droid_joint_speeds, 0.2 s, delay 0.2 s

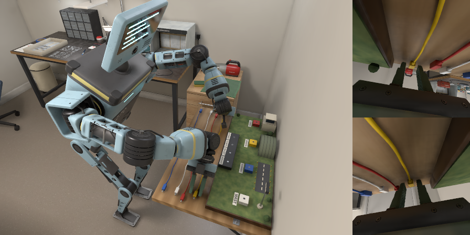R joints 127 19 -118 81 -101 106 -31, 566 -253 18, 0 -71 -70, 100 1 -1, 27. L joints 133 20 -128 83 -95 99 -31, 568 289 20, -2 71 -70, -100 -2 0, 27. Torso joints 371. Base. Camera 690 -740 792, -30 72 -62, 93 37 -2

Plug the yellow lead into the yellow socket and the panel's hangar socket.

[0.00, 0.00, 0.00, 0.00, 0.00, 0.00, 0.00, 0.75, 0.00, 0.00, 0.00, -0.01, 0.00, 0.00, 0.00, 0.75, 0.000, 0.000, 0.000, 0.00]
